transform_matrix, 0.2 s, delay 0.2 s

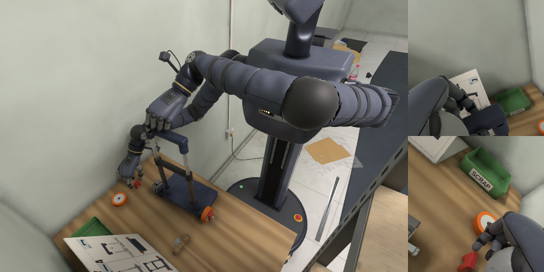R 474 -427 775, 1 0 -100, 100 9 1, 18, tips 15 23 124, 15 70 125, 6 43 74, -10 41 64, -21 39 58. L 428 -247 1132, 20 -31 -93, -98 -6 -19, 9, tips 17 -32 123, 15 -66 125, 6 -45 63, -10 -43 56, -22 -42 51. Base. Camera 715 182 1545, -56 -47 -68, -60 80 -6
right matrix: -0.089 0.996 0.014 0.474 0.996 0.089 0.004 -0.427 0.002 0.014 -1.000 0.775; gripper: 0.018; thumb: 0.015 0.023 0.124; index: 0.015 0.070 0.125; middle: 0.006 0.043 0.074; ring: -0.010 0.041 0.064; little: -0.021 0.039 0.058
left matrix: -0.001 -0.979 0.202 0.428 -0.949 -0.063 -0.310 -0.247 0.316 -0.192 -0.929 1.132; gripper: 0.009; thumb: 0.017 -0.032 0.123; index: 0.015 -0.066 0.125; middle: 0.006 -0.045 0.063; ring: -0.010 -0.043 0.056; little: -0.022 -0.042 0.051
base: 0.000 0.000 0.000

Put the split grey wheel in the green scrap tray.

right matrix: -0.089 0.996 0.012 0.474 0.996 0.089 0.004 -0.427 0.003 0.012 -1.000 0.790; gripper: 0.046; thumb: 0.015 0.002 0.124; index: 0.015 0.092 0.125; middle: 0.006 0.043 0.075; ring: -0.010 0.040 0.065; little: -0.021 0.039 0.060
left matrix: 0.003 -0.981 0.192 0.429 -0.952 -0.062 -0.299 -0.248 0.305 -0.182 -0.935 1.120; gripper: 0.000; thumb: 0.020 -0.069 0.104; index: 0.024 -0.022 0.101; ring: -0.011 -0.043 0.056; little: -0.021 -0.042 0.051
